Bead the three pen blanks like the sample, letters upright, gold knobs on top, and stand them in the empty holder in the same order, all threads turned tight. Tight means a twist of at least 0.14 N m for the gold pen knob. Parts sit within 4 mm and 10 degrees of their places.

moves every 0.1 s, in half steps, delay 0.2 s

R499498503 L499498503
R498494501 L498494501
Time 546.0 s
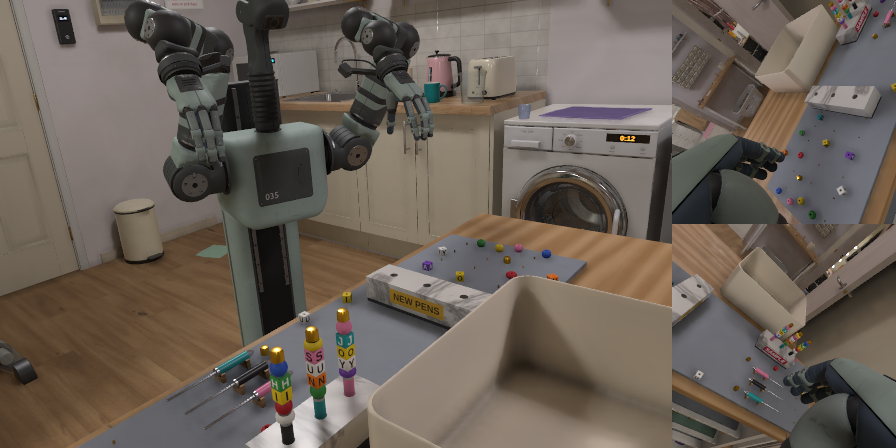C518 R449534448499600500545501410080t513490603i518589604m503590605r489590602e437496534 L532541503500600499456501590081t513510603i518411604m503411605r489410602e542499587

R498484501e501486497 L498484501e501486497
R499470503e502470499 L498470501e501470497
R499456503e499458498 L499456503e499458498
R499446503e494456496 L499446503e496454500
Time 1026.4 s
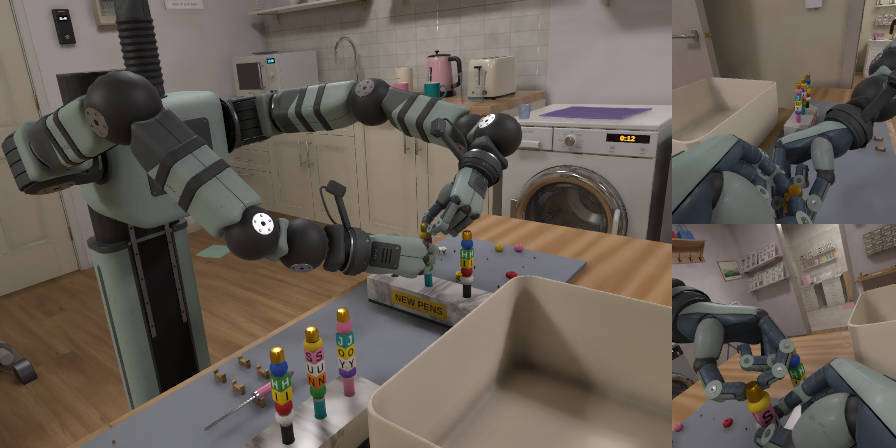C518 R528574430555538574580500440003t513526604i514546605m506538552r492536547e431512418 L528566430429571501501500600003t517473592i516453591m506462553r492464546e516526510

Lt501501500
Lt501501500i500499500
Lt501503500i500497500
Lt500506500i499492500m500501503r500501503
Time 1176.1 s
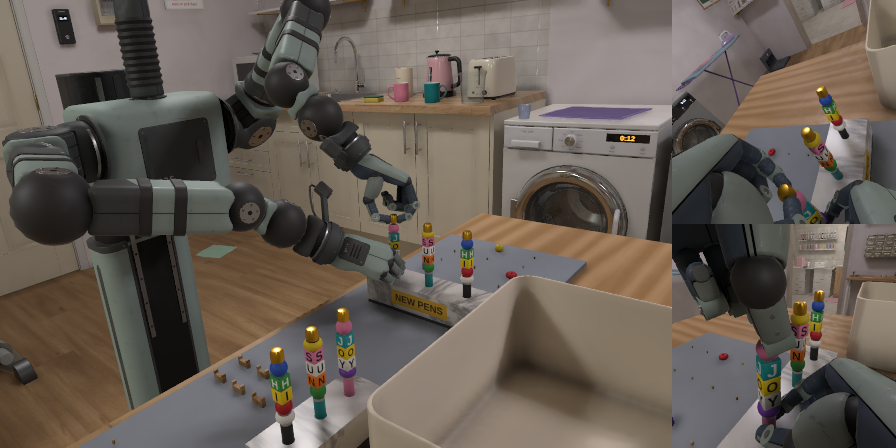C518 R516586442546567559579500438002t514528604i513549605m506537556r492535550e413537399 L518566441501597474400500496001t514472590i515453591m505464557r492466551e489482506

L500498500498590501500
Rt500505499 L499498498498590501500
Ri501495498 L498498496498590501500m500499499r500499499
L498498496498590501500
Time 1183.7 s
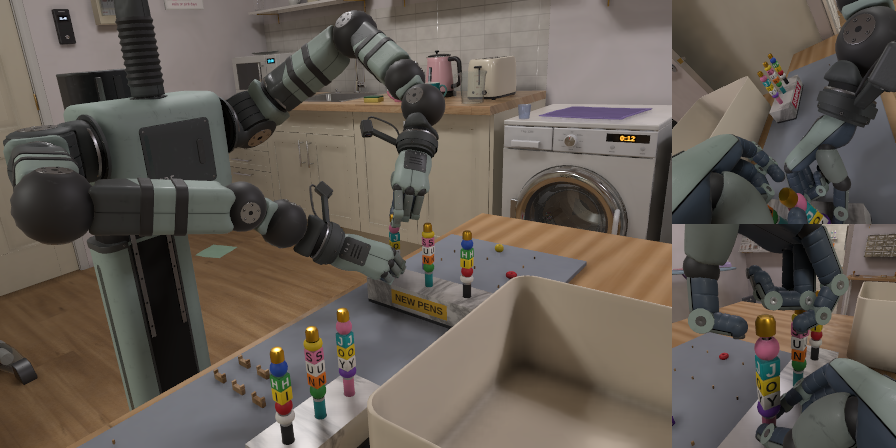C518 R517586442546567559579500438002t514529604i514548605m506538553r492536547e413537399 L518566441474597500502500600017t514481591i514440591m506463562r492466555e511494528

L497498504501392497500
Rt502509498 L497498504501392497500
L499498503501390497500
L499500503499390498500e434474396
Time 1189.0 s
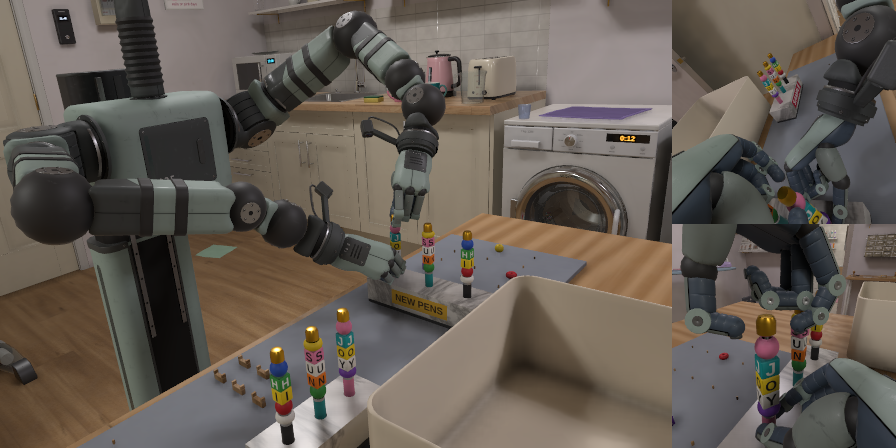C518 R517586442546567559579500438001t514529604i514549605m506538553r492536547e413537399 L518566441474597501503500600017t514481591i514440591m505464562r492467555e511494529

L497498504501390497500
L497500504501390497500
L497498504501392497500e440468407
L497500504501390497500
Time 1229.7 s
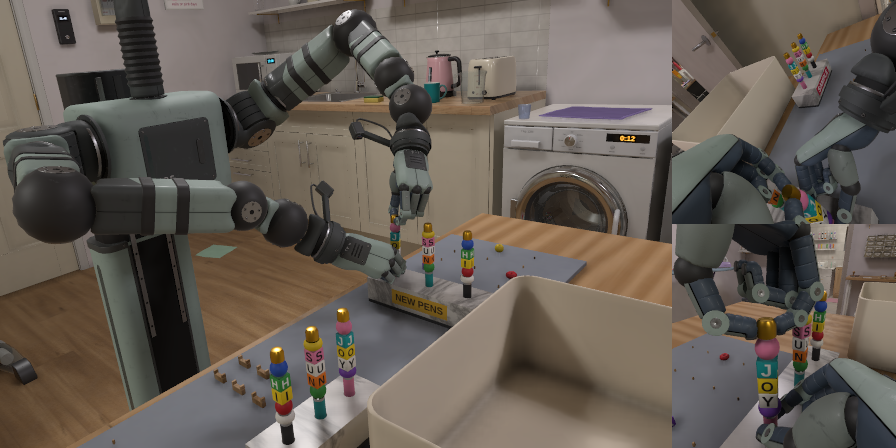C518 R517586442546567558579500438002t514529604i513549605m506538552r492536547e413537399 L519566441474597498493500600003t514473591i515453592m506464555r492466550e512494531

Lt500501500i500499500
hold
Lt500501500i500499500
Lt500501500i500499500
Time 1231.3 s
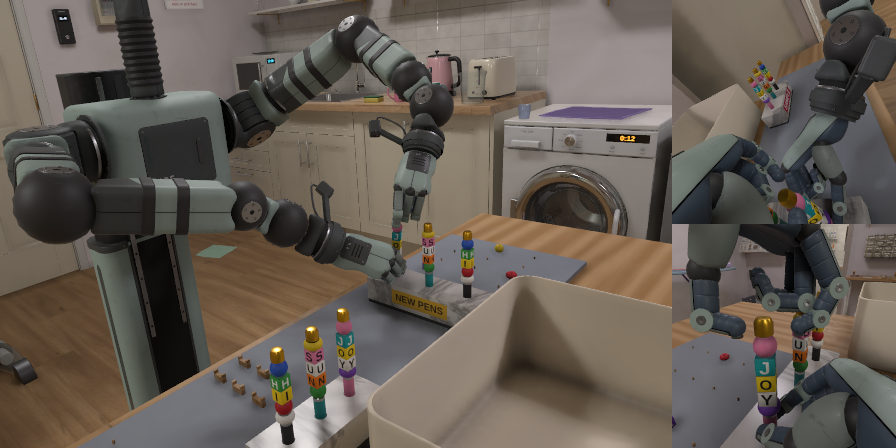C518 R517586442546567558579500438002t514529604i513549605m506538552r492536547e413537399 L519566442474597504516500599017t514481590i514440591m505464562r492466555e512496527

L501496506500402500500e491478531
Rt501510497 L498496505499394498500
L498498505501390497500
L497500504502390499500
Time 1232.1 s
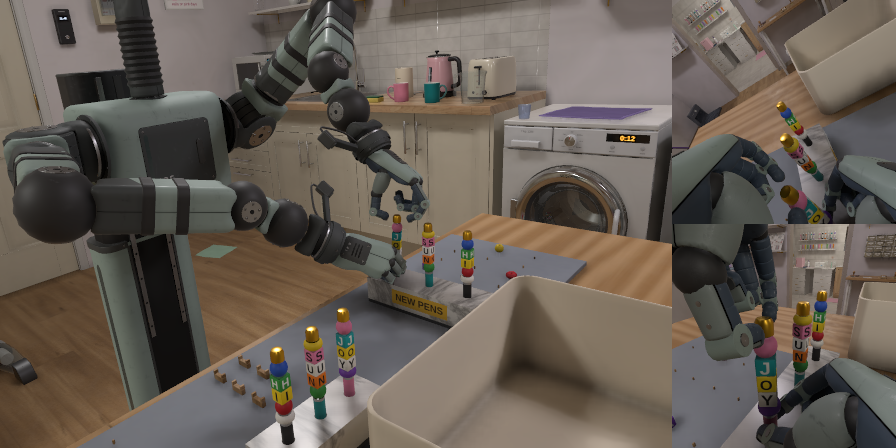C518 R517586442546567558579500438002t513529604i513549605m506538552r492536547e413537399 L520566442491597476406500533017t514481590i514440591m505464562r492466555e501483523

L495504503500434500500t500496499i500504499m500500499
L497504504502464499500t500498500i500502500m500500501
Lt500498499i500503499m500499500
L500500504500498500500t500501501i500500501m500500501
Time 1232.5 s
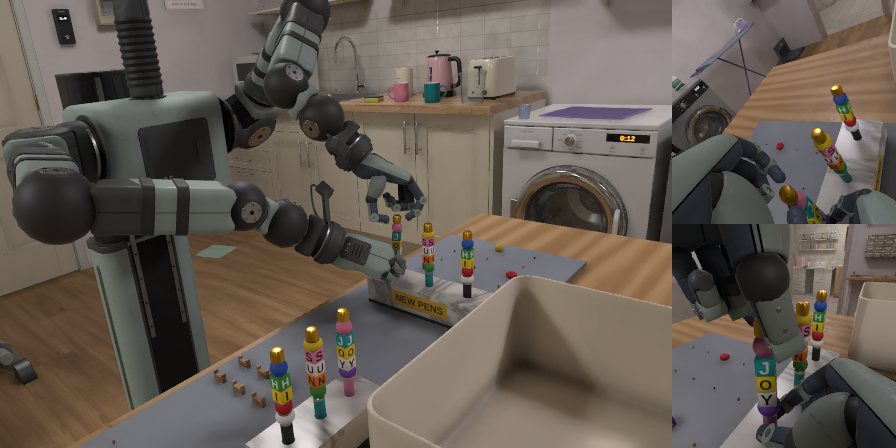C518 R517586442546567559579500438002t513529604i513549605m506538552r492536547e414537399 L519566442506596474403500476014t514479590i514442591m505464562r492466555e488484503

Lt501500500i500501500
Lt500500501
L501498502t501496500i501504500
Lt500495500i500505500
L502498504
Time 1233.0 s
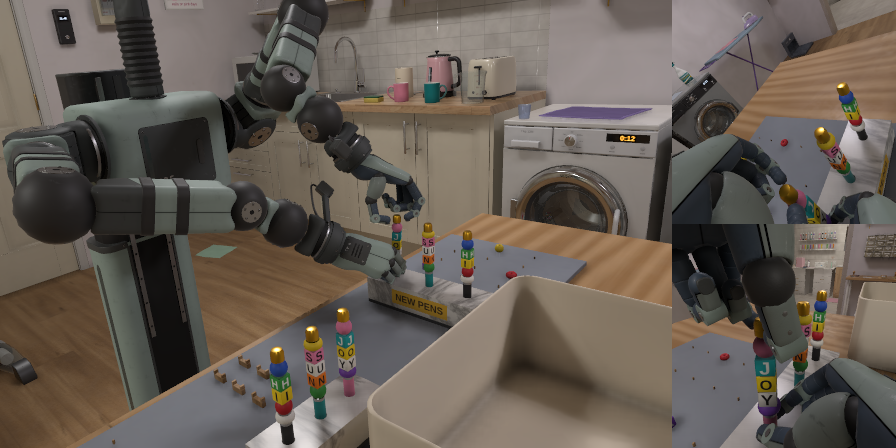C518 R517586442546567558579500438002t513529604i513549605m506538552r492536547e413537399 L520566442507597475403500474012t514478590i514444591m505464563r492466555e487484501

L500498504500504500500i500505500
L499498503500522500500t500503500i501505500
L501498502500542500500i501505500
Ri501491496 L503498501500566500500i501505500
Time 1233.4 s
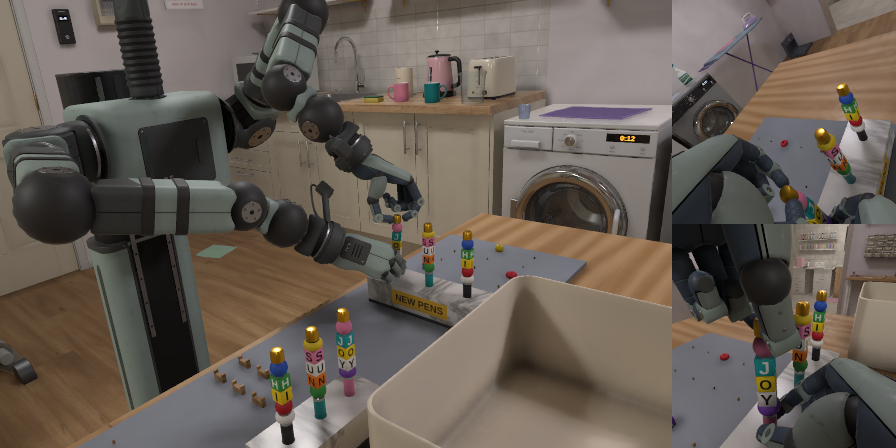C518 R517586442546567559579500438002t513529604i513549605m506538552r492536547e413537399 L520566442506597475403500475006t514474591i515448592m505464563r492466555e487484501

L501498502498582501500i500505500
L501498502498588501500i500505500
L500500500498588501500t500497499i500501499
L499500498500590500500t500493498i501504497m500500498r500500499
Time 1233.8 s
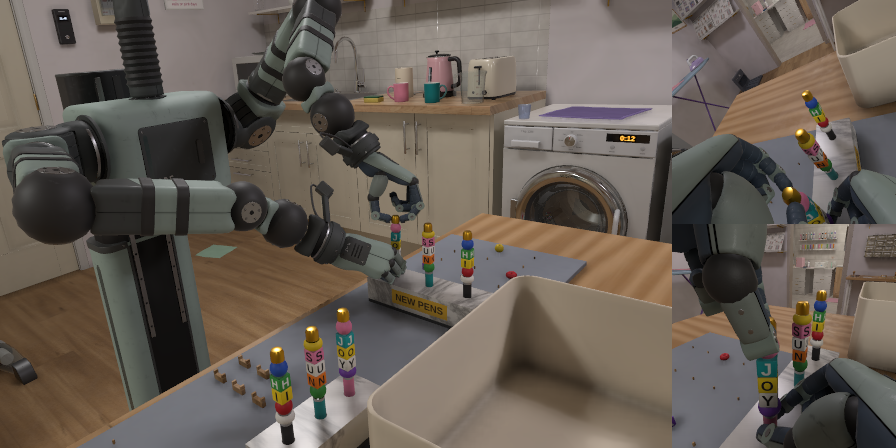C518 R517586442546567559579500438002t513529604i513549605m506538552r492536547e413537399 L520566442495597475402500519006t514478591i516454592m505464563r492466555e495482514

L499498498500590500500t501490496i502507494m500500497r500500497
L498498496498590501500t501491496
L496498497498590501500t501490496i501510494m500500497
L496498497498590501500m500500497r500500498
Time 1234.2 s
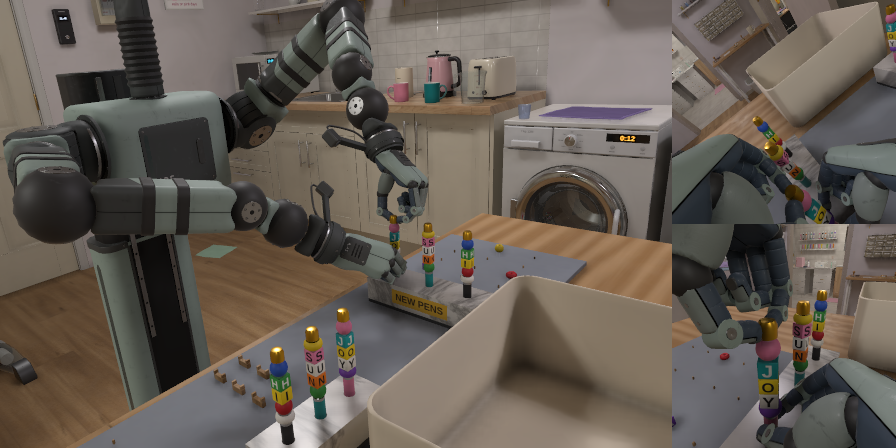C518 R517586442546567558579500438002t513529604i513548605m506538552r492536547e413537399 L520566442481597483433500575003t515475590i516455591m505464561r492466554e506487531

L496498497500588500500r500500498
L496500500500574500500m500500497r500500498
L496500500500556500500t501493497i500509495
L496500502500532500500t501498499i500503499m500500501r500500501
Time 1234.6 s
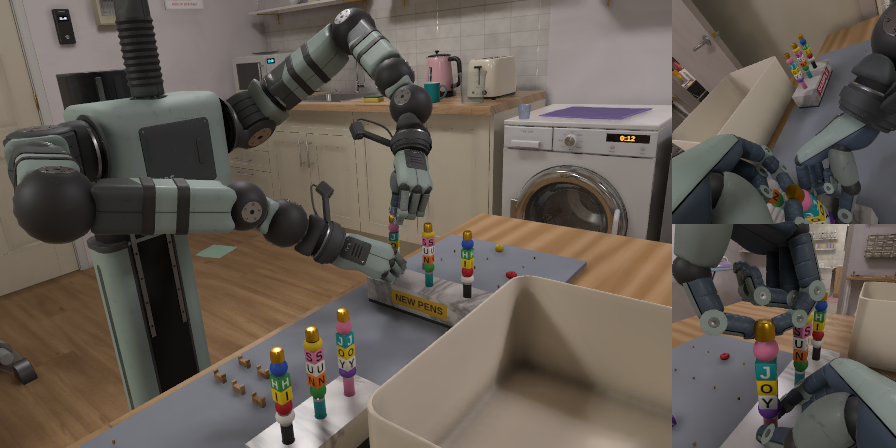C518 R517586443546567558579500438002t513529604i513548605m506538552r492536547e413537399 L519566442474597498493500600002t514474591i517455592m505464557r492466551e511493531

Lt500501500i500499500
Ri501492498
Lt500502500i500499500
Li500499500
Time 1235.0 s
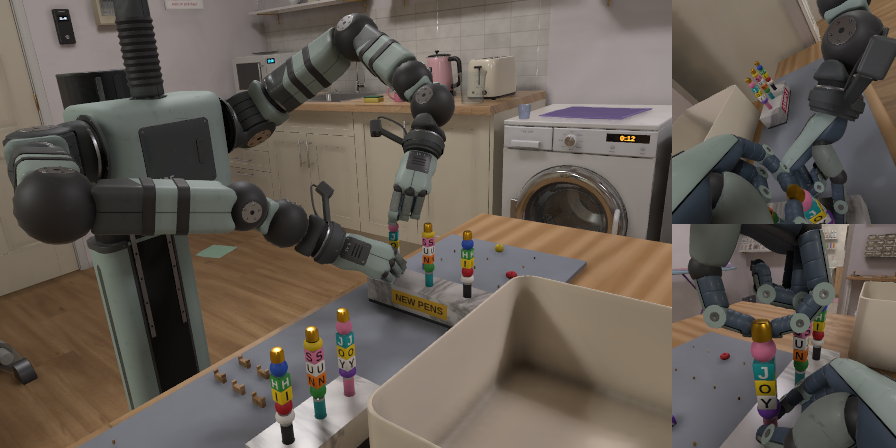C518 R517586443546567559579500438002t513528605i513548604m506538552r492536547e413537399 L519566442475597505520500598003t514474591i518455592m505464557r492466551e511496526

Lt500504500i500497500
Lt500507499i500490499m500500501r500500501
Lt499509500i498487499m500500503r500500503
Lt499505500m500500504
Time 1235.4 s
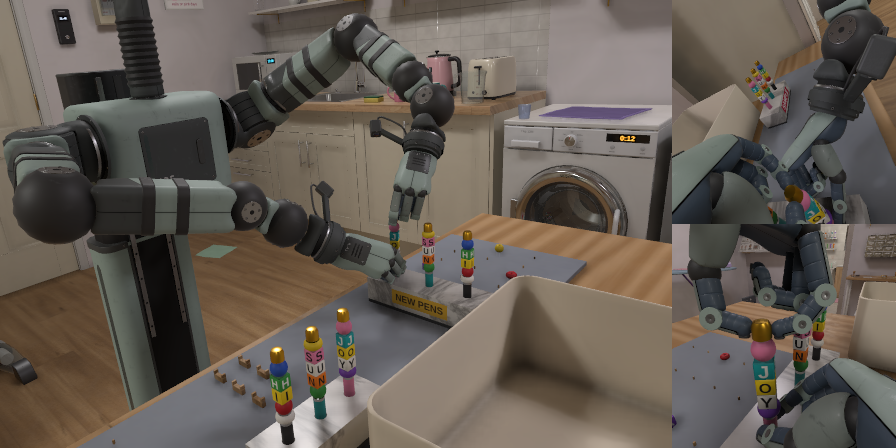C518 R517586442546567559579500438002t513529604i513548605m506538552r492536547e413537399 L519566442475597505520500598006t514477591i517452592m505464558r492466551e512496526

Lt500501500i497495500r500500503
Lt501498500
Lt501497500
L498498501
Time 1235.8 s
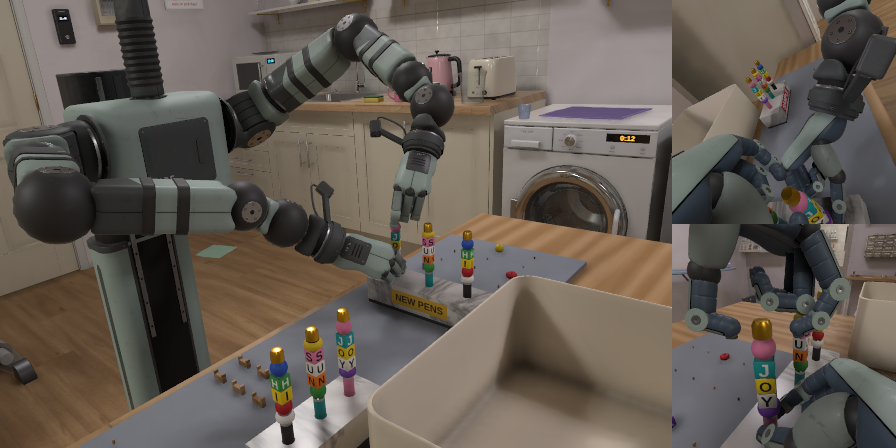C518 R517586442546567558579500438002t513529604i513548605m506538552r492536547e413537399 L519566442475597505519500598020t513484590i515440591m505464561r492466554e512496526

L498496501500496500500
L499496503500478500500
L499496503500454500500
L500496504500424500500e496482538
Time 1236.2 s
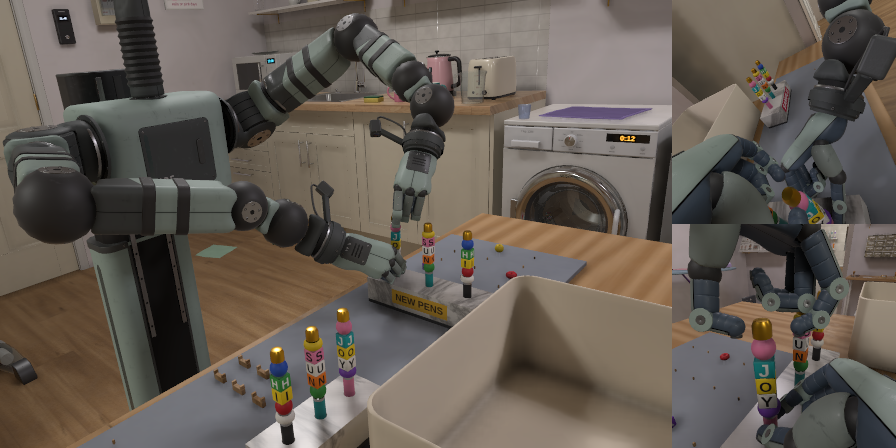C518 R517586442546567558579500438002t513529604i513548605m506538552r492536547e413537399 L519566442475597505518500598017t514481590i514440592m505464562r492466555e511496526

L500496504500402500500
L498496505502392499500
L498498505501392497500
L497498504501390497500
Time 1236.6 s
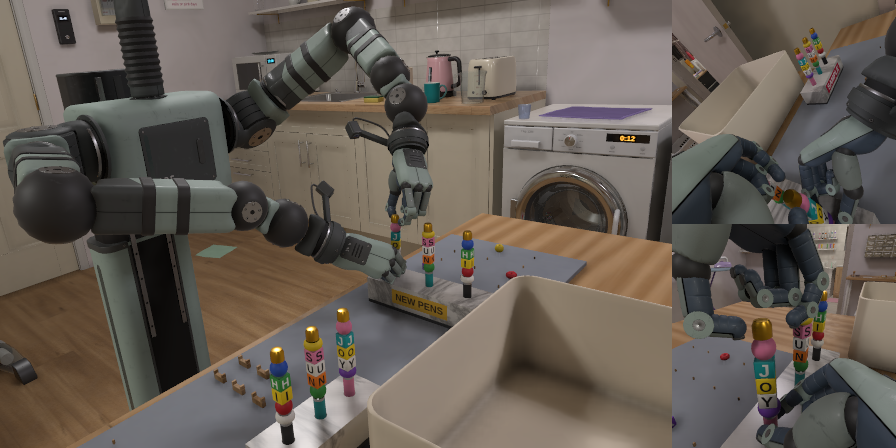C518 R517586443546567558579500438002t513529604i513548605m506538552r492536547e413537399 L519566442475596492467500595017t514481590i514440592m505464562r492466555e510491534

L497498504501390497500
L499500503501390497500e433482388
L496500502499394498500t500499500i500502500
L495504503499412498500i500501500
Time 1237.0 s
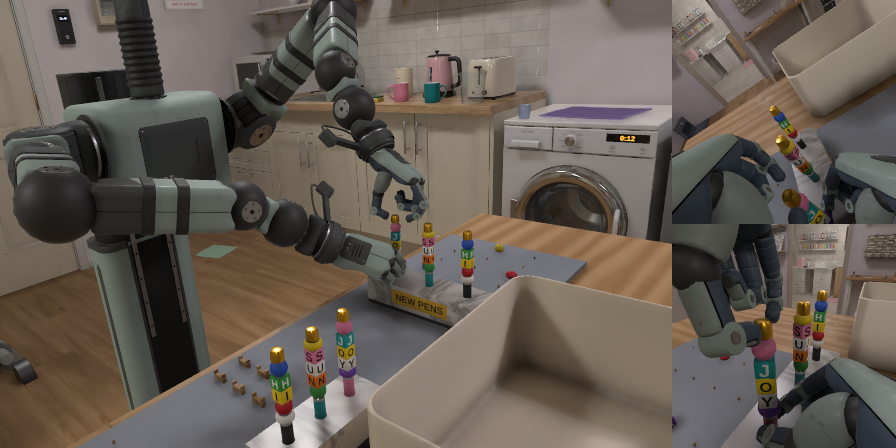C518 R517586442546567558579500438002t513529604i513548605m506538552r492536547e413537399 L520566442488597477409499542017t514481590i514440592m505464562r492466555e499482522

L495506503502434499500t500498499i500503499
L496504502502464499500t500499500i500501500
L498502501500488500500
Lt500496499i500504499m500500499r500500499
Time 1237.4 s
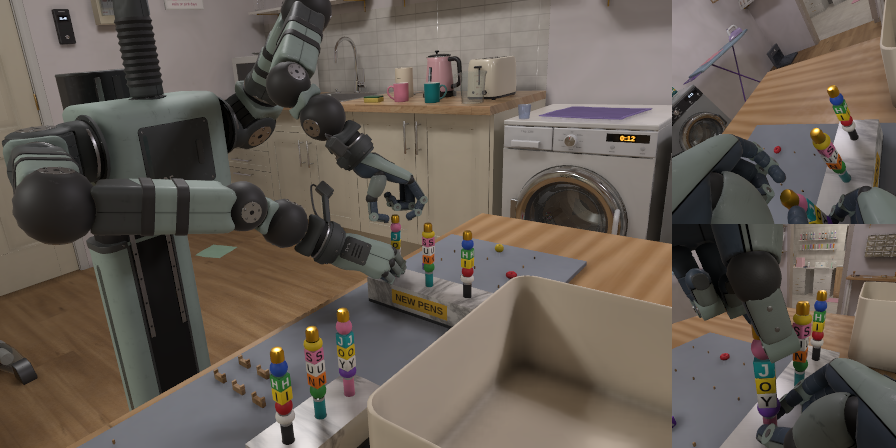C518 R517586442546567559579500438002t513529604i513549605m506538552r492536547e414537399 L520566442505596474402500480015t514480590i514442591m505464562r492466555e488483503

Lt500499500i500501500m500500501r500500501
L499498503i500501500r499500500
L497498504i500500501r500500501
L498498505t500497500i500504500
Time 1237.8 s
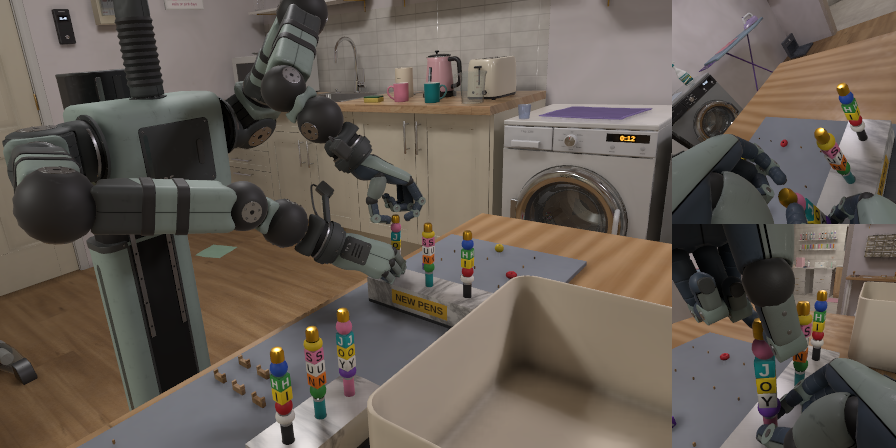C518 R517586442546567558579500438002t513529604i513549605m506538552r492536547e413537399 L520566442507596475403500474011t514477590i514444591m505464562r492466555e487484501

Lt500496500
L499498503500502500500i501505500
L499498503500520500500t500497500i500505500
L501498502500544500500
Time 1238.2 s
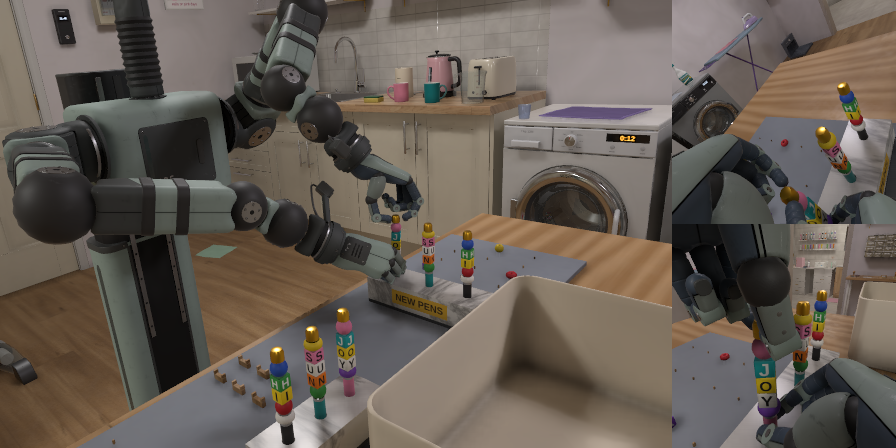C518 R517586442546567559579500438002t513529604i513549605m506538552r492536547e413537399 L520566443507596475403500475008t514476590i515447591m505464563r492466556e487484501

L501498502500566500500t500498500i500505500
L501498502499580503500t500502500i501505500
L501498502499588503500t500499499i500502499m500500499r500500499
L500500500498590501500t501495497i501505496m500500498r500500498
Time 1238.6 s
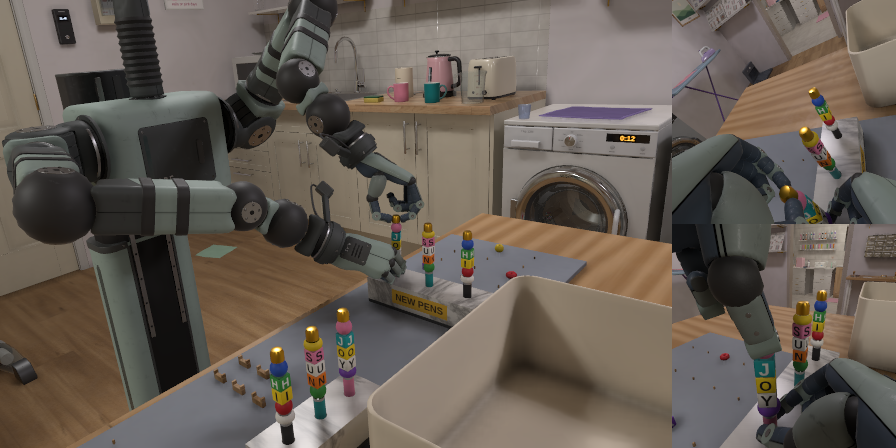C518 R517586442546567559579500438002t513529604i513549605m506538552r492536547e413537399 L519566442497597475401500511004t514474591i515451592m505464563r492466556e492482509

L499498498498590501500t501490495i501507495m500500497r500500497
L499498498500588500500m500500497
L498498496498588501500t501490496i502509496m500500497r500500498e543544539
L498498496498590501500m500500497r500500498
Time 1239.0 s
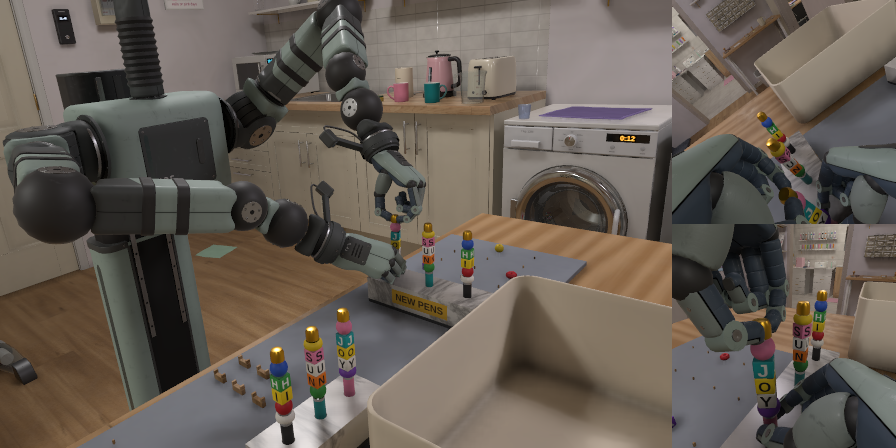C518 R517586442546567558579500438002t513529604i513549605m506538552r492536547e413537399 L519566442482597481428500569003t515473590i515453591m505464560r492466554e504485528

L497498499498590501500r500500498
L496498500500588500500m500500497r500500498
L496500500500574500500t500493497i499506496r500500498
L497500499500556500500t500496499i499504498
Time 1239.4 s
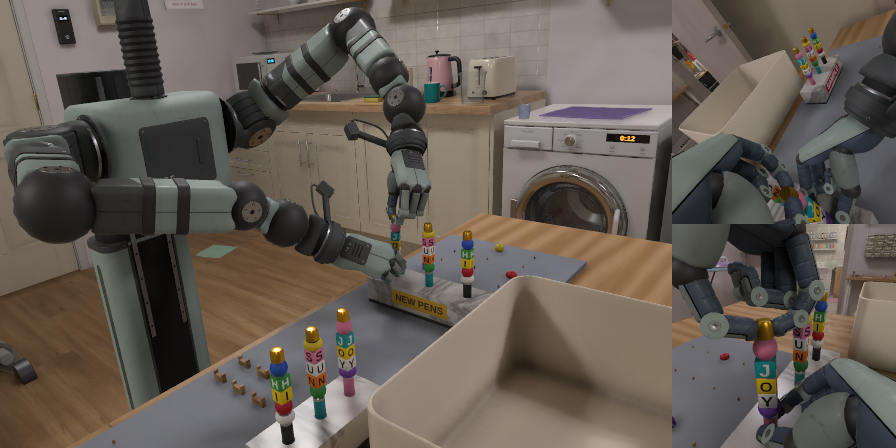C518 R517586442546567558579500438002t513529604i513548605m506538552r492536547e413537399 L519566442474597496485500599002t515473590i518453592m505464557r492466551e511492533

L496500502500532500500t500499499i500501499m500500501r500500501
Lt501500500i501500500
Lt500501500i501500500
Li501499500m500500501
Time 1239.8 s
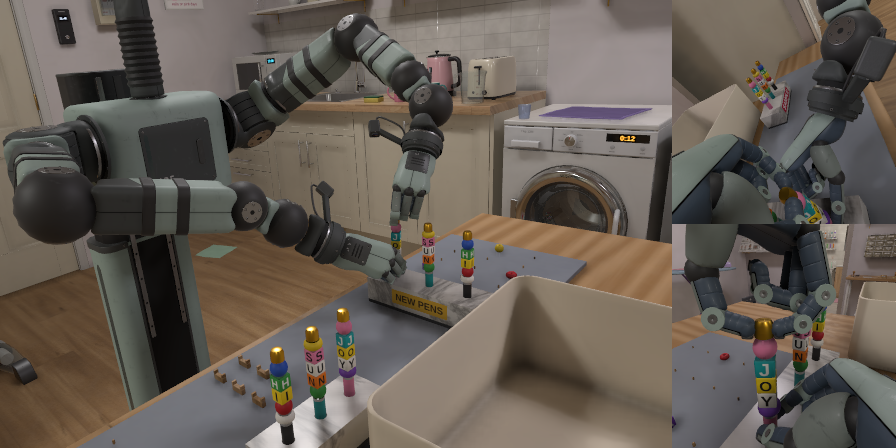C518 R517586442546567558579500438002t513529604i513548605m506538552r492536547e413537399 L519566442475597505519500598003t515474590i516452592m505464556r492466550e512496527

Lt500501500
Lt500503500i501497500
Lt499507500i499491500m500500502r500500501
Rt503510497 L498498501t499508501i498489500m500500503r500500503
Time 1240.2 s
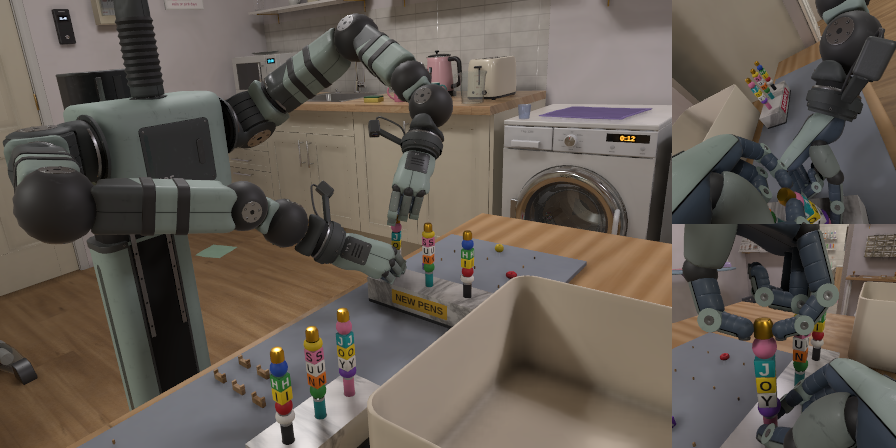C518 R517586442546567558579500438002t513529604i513549605m506538552r492536547e413537399 L518566442475597505519500598005t515475591i518451592m505464557r492466551e512496527

Lt499505500m500500504
Lt500501500i498496500r500500503
Li498499500m500500502
Lt500499500
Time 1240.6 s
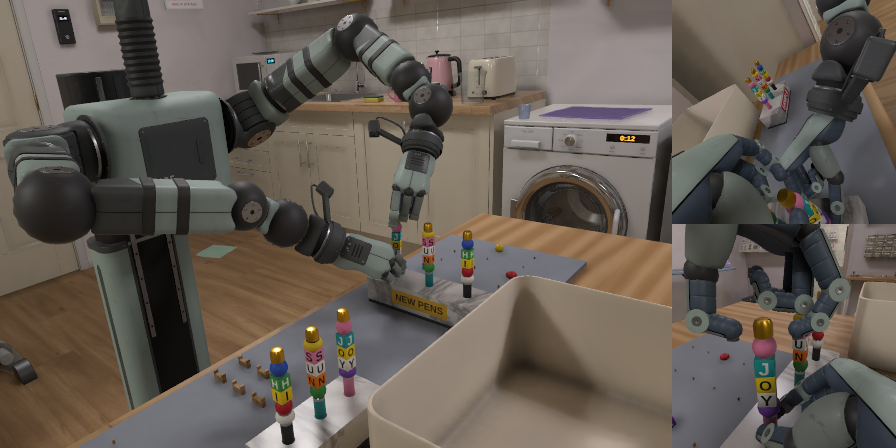C518 R517586442546567558579500438002t514529604i513549605m506538552r492536547e413537399 L518566442475597505519500598018t514482591i516440592m505464560r492466554e512496527

Lm500500501
L498496501500496500500
L499494503500478500500
L499494503500454500500
L500496504500424500500
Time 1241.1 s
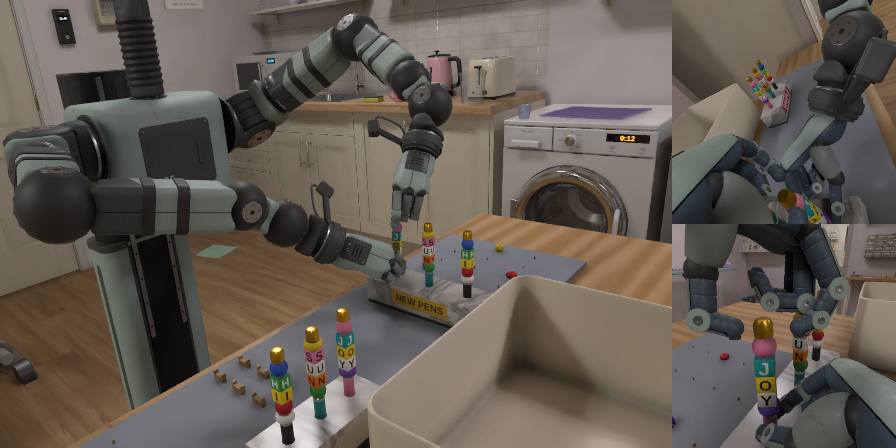C518 R517586442546567558579500438002t514529604i513548605m506538552r492536547e413537399 L519566442475597504516500599017t514481591i514440592m505464562r492466555e512496527

L500496504500402500500
L498498505502394499500e478468504
L498498505501392497500
L500498504501390497500
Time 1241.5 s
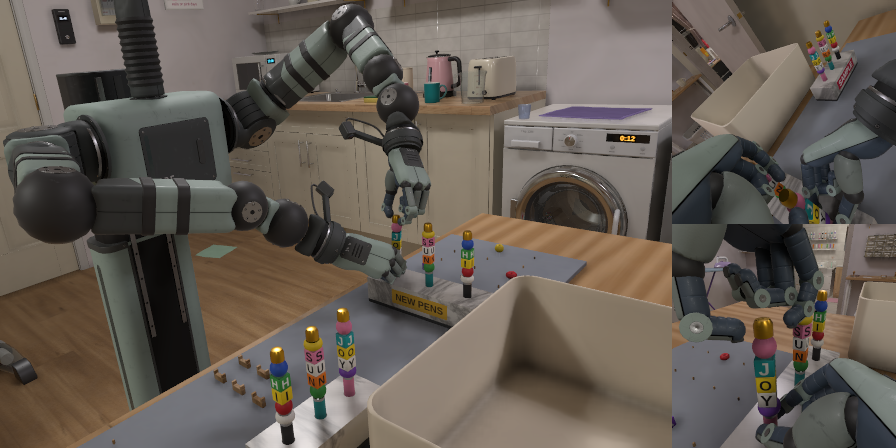C518 R517586442546567558579500438002t514529604i513549605m506538552r492536547e413537399 L519566442476596489458500591017t514481591i514440592m505464562r492466555e510491534

L499498503501390497500
L496500502501390497500
L496500502499394498500t500498500i500502500
L496502502499410498500i500502499
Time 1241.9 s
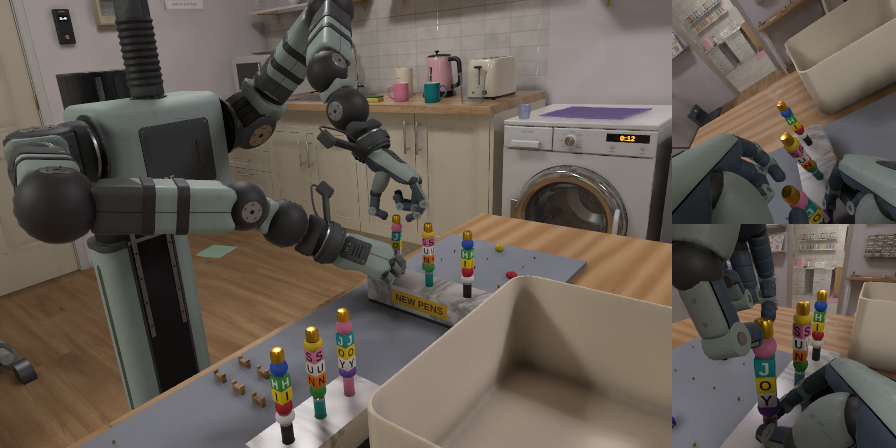C518 R517586442546567558579500438002t514529604i513549605m506538552r492536547e413537399 L519565443491597476406500534017t514481591i514440592m505464562r492466555e500482523

L495506503500434500500t500495498i500505498m500500499r500500499
L495506504502464499500t500498500i500502500m500499500r500500501
Lt500498499i500503499r499500500
L499500503500498500500t500501501i500499501m500500501r500500501
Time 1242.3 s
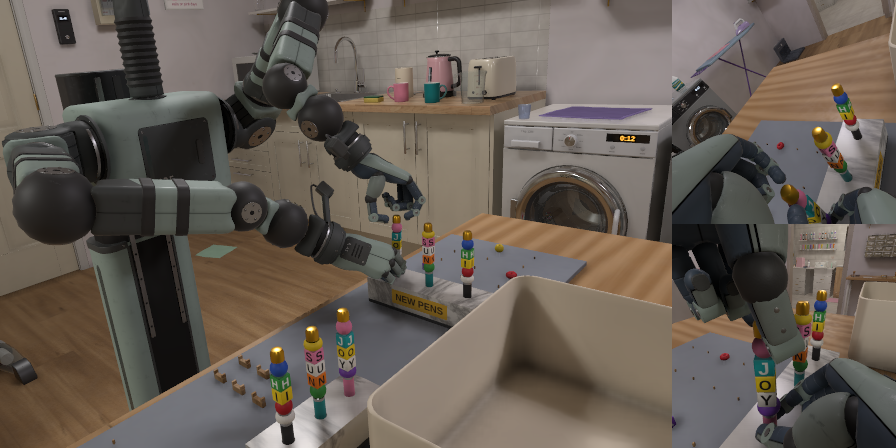C518 R517586442546567559579500438002t514529604i513549605m506538552r492536547e414537399 L519566442506596474403500476012t514478590i514443591m505464562r492466555e487483503

Lt500501500i500501500
Lt500500501i500499501
Rt501510497 L503498501
L504498500t500499500i500501500
Lt500496500i500505500
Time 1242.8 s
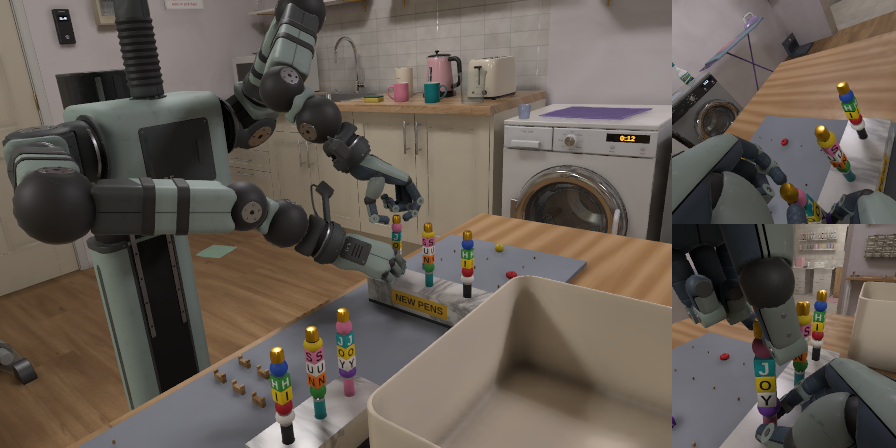C518 R517586442546567558579500438002t514529604i513549605m506538552r492536547e413537399 L519567443507596475403500474012t514478590i514444591m505464563r492466556e486484501

Lt500495500
L499498503i500505500
Lt500499500i500505500
Lt500503499i501505500
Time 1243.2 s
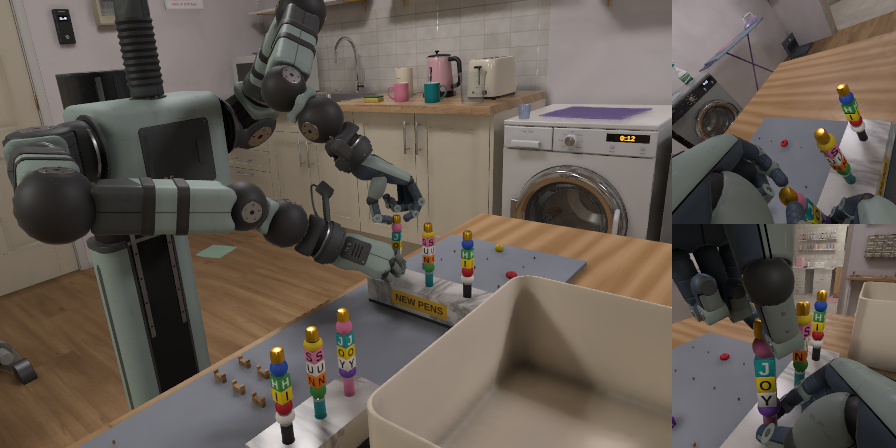C518 R517586442546567559579500438002t514529604i513549605m506538552r492536547e413537399 L520566442507596475403500474007t514475591i515447592m505464562r492466556e486484501

Li501505500
Li501505500
Lt500496499i500503498m500500499r500500499
Lt501492498i501505496m500500498r500500497
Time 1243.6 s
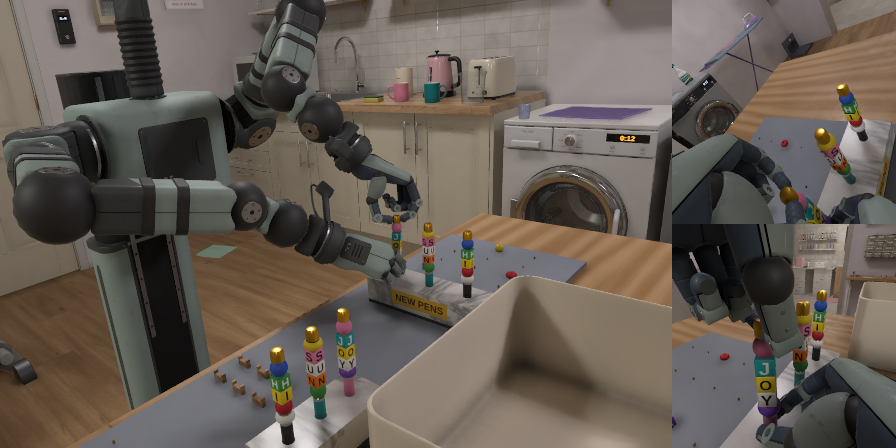C518 R517586442546567559579500438002t514529604i513549605m506538552r492536547e413537399 L520566442507597475403500474006t514476590i516452592m505464562r492466556e486484501

Lt501490497i501505496m500500497
Li501506496m500500497
L499498503500504500500t501491497i501508496m500500497r500500498
L499498503500522500500t501493497i501507496m500500497r500500498e520500519
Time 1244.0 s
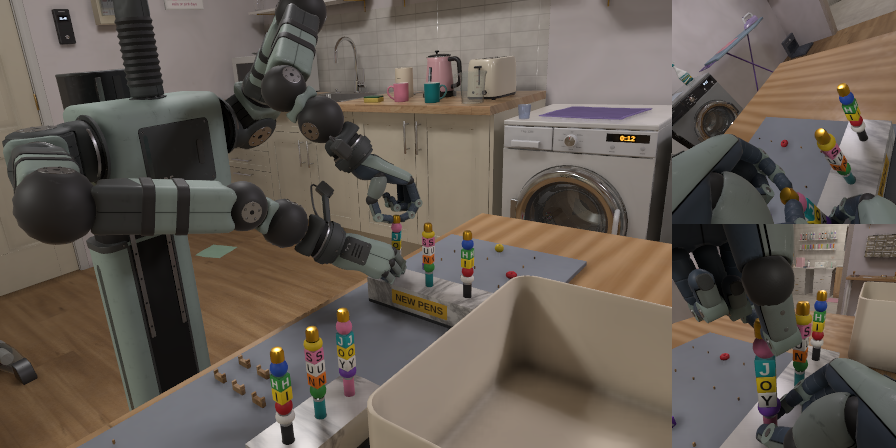C518 R517586442546567559579500438002t513529604i513549605m506538552r492536547e413537399 L520566442507596475403500474004t514475590i516453591m505464561r492466554e486484501

L501498502500542500500t501496499i501505498r500500498
L501498502500564500500t500496498m500500497r500500498
L501498502499582503500r500500498
L501498502499588503500m500500497r500500498
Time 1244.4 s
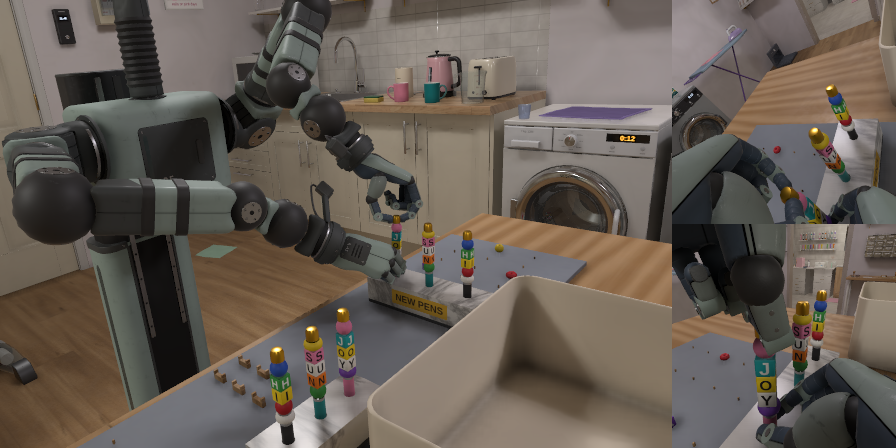C518 R517586442546567559579500438002t514529604i513549605m506538552r492536547e413537399 L520566442503597474401500490003t515474590i515453592m505464557r492466551e490483505

L500498500498588501500t500495498i501506497r500499498
L499498498498590501500t500494497i501507496m500499498
L498498496498590501500t500493497
L499498498500590500500t500491496i502508495r500499499
